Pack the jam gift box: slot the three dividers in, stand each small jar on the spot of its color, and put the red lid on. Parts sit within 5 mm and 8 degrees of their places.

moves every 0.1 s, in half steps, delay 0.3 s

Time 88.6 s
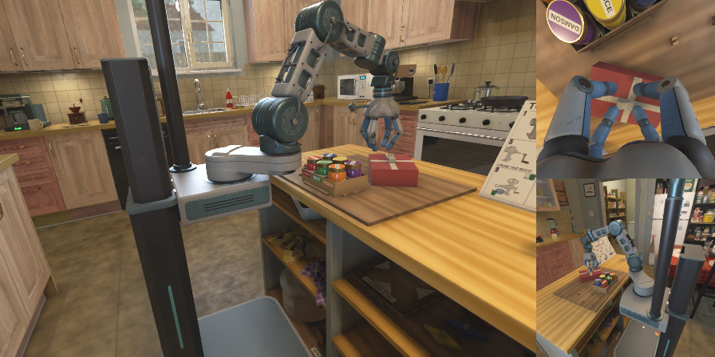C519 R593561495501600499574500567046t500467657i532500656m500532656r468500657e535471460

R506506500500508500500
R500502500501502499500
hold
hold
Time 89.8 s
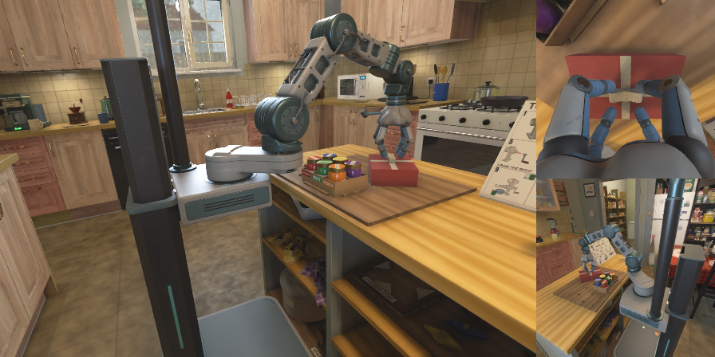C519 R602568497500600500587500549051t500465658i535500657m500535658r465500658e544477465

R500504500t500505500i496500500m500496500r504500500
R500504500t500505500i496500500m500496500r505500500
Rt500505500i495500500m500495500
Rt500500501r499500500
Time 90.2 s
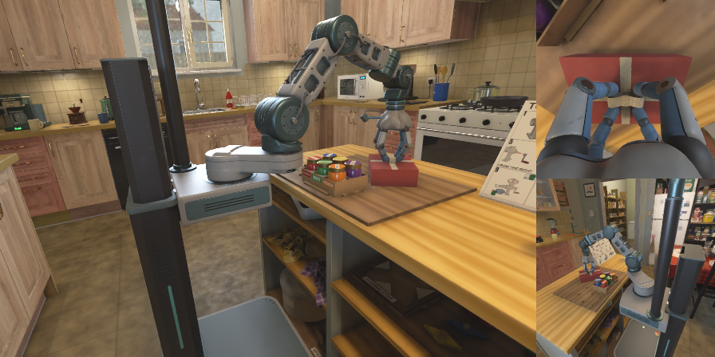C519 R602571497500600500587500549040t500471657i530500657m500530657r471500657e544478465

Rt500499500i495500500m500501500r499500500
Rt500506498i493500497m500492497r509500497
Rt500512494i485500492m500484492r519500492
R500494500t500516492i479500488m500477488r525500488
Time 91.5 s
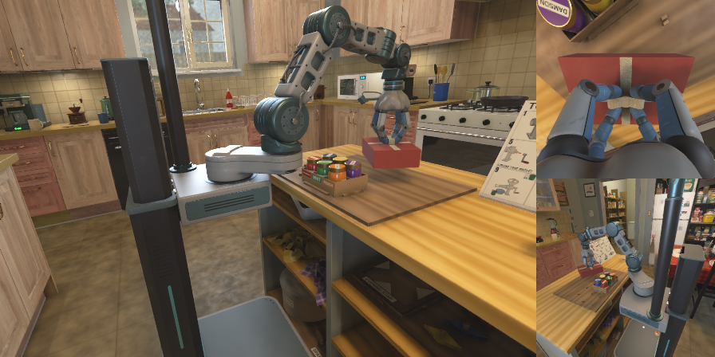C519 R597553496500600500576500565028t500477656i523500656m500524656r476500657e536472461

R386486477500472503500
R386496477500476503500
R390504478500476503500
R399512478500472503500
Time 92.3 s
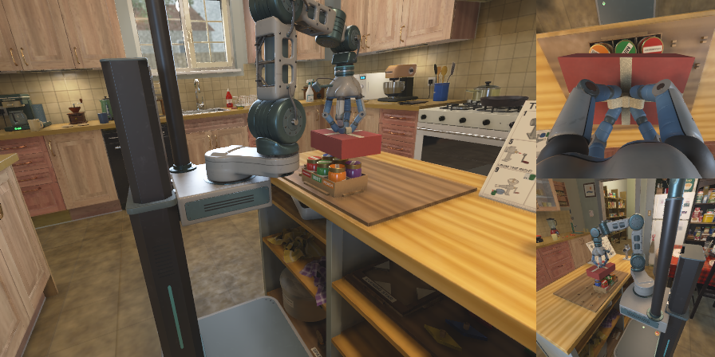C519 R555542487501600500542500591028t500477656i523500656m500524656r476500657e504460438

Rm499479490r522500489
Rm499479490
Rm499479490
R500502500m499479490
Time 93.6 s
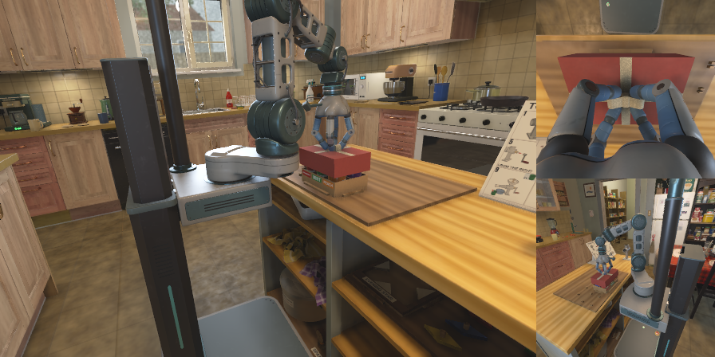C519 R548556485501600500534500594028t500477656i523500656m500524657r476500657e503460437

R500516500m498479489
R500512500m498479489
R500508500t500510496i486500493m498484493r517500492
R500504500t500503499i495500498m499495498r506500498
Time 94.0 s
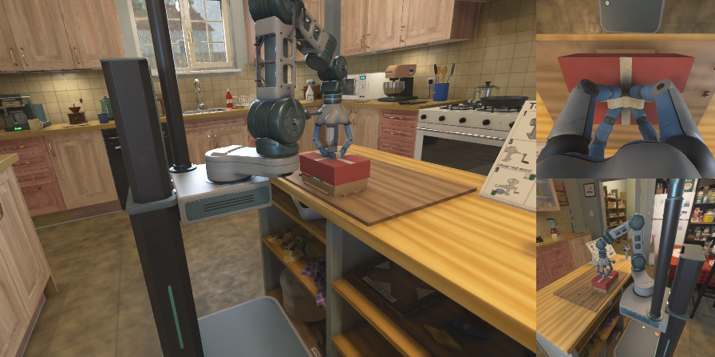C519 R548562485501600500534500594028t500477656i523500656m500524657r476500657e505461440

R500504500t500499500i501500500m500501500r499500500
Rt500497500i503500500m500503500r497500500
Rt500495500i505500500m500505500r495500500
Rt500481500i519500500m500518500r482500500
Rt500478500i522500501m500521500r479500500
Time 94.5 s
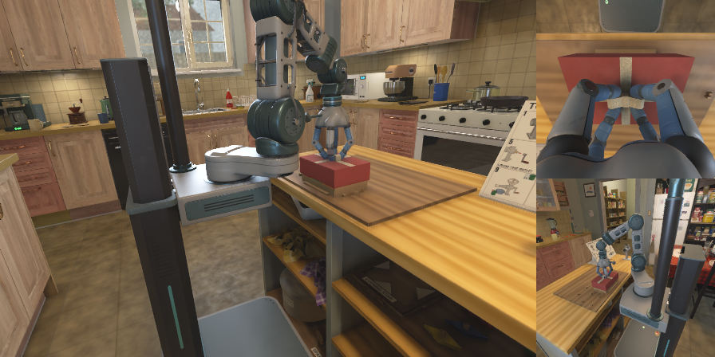C519 R548564485501600500534500594031t500476657i524500656m500526657r475500657e506461440

Rt500479500i522500501m500521500r480500500
R499504499t500487501i517500501m500515500r488500500
R499498499t500497501i509500501m500504500r499500500
R499488499t500505500i492500500m500490499r511500499
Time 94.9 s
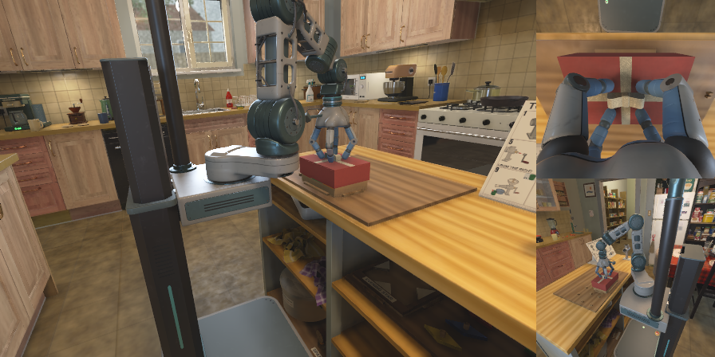C519 R548564485501600500534500594065t500458656i539500656m500542657r458500657e506461440

R499466499501500496500t500505499i491500499m500490499r509500499
R496440499504500493500t500497500i500500501m500500501r498500500
R494424497509500489500t500488501i515500501m500513501r485500501
R490420496512500486500t500487501i518500501m500517501r482500501
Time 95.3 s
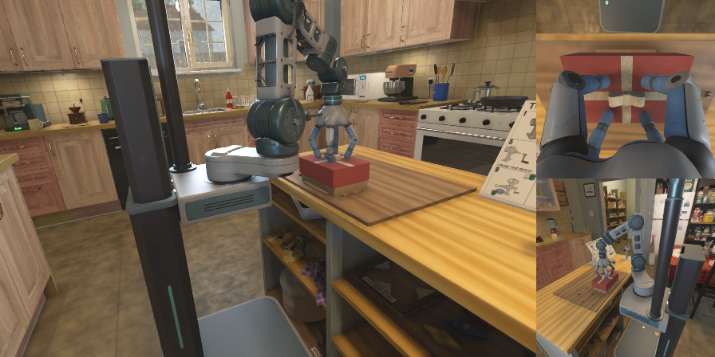C519 R548562485501600500534500594072t500454657i544500657m500545656r457500657e505461440

R486432494510500487500
R489454494507500493500t500496500i507500500
R494476497503500497500
hold
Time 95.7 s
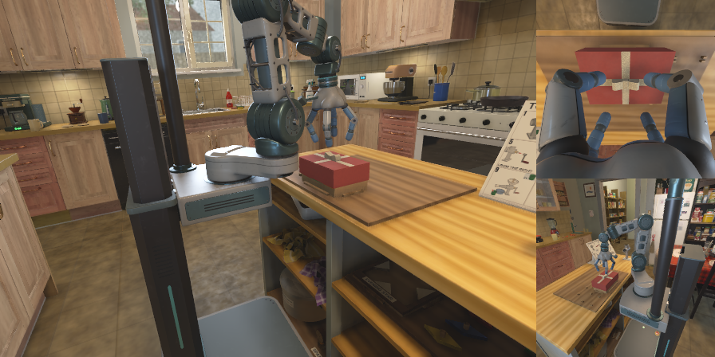C519 R547547485510599507534490594093t500443657i555500657m500555657r445500657e496461429

hold
hold
hold
hold
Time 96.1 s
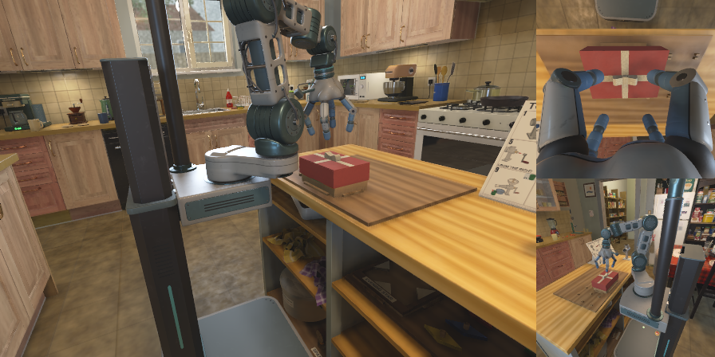C519 R545542484512599509534487593100t500441657i559500657m500559657r441500657e492462424

hold
hold
hold
hold
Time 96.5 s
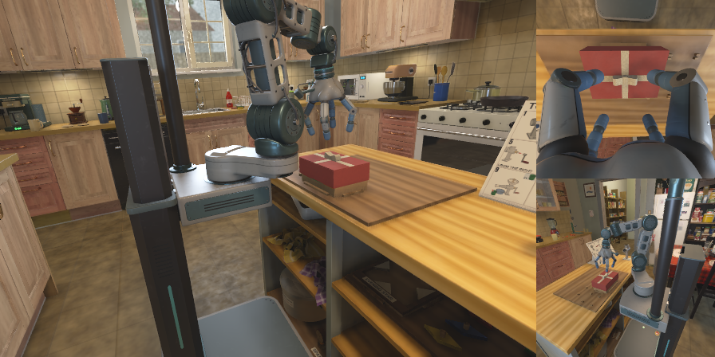C519 R546542484512599509534487593100t500441657i559500658m500559657r441500657e493462424

hold
hold
hold
hold
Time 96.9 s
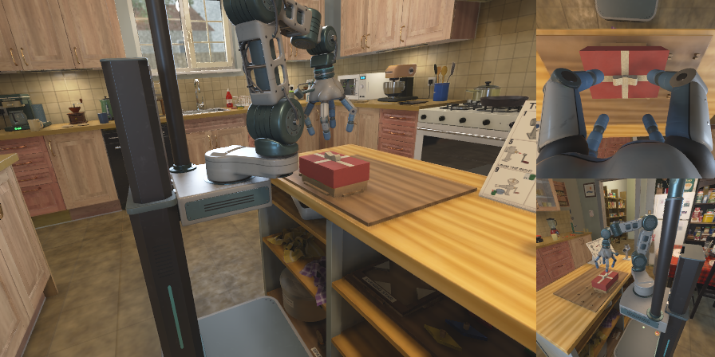C519 R546542484512599509534487593100t500441657i559500658m500559657r441500657e493462424

done
